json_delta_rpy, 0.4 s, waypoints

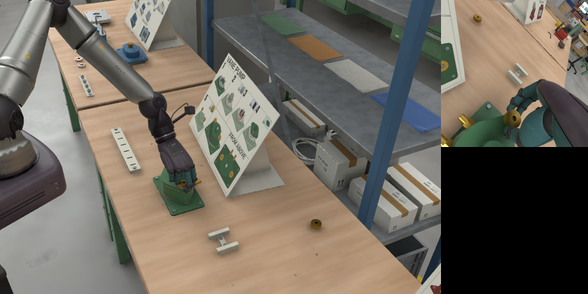R 455 -138 82, 1 0 -100, -20 -98 0, 20, tips 13 29 124, 24 63 125, 5 64 125, -10 43 57, -21 41 52. Base. Camera -226 -866 927, 61 53 -59, 66 -75 1

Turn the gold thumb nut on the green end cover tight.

{"arm": {"position": {"x": 0.7, "y": 0.3, "z": 0.7}, "rotation": {"roll": -0.1, "pitch": 0.0, "yaw": -6.4}, "grip": 0.05, "thumb": {"thumb_x": 8.0, "thumb_y": 45.5, "thumb_z": -24.0}, "index": {"index_x": -4.1, "index_y": -22.9, "index_z": -10.0}, "middle": {"middle_x": -0.1, "middle_y": -21.5, "middle_z": -10.7}, "ring": {"ring_x": -0.2, "ring_y": 0.4, "ring_z": -0.9}, "little": {"little_x": 0.0, "little_y": 1.0, "little_z": -1.0}}, "base": {"forward": 0.3, "left": 0.5, "turn_left": 0.0}}
